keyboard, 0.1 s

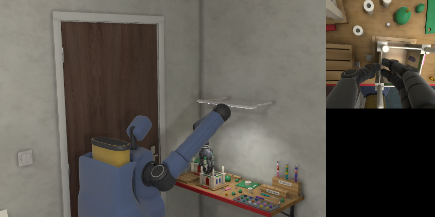R 313 953 2952, 6 100 -4, 68 -7 -73, 0, tips 0 -11 176, 15 9 178, -15 9 178. Base. Camera 1049, 0 16 99, 100 1 0

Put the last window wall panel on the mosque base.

> r1 thumb 0 -4 1 index 0 4 1 middle 0 4 1
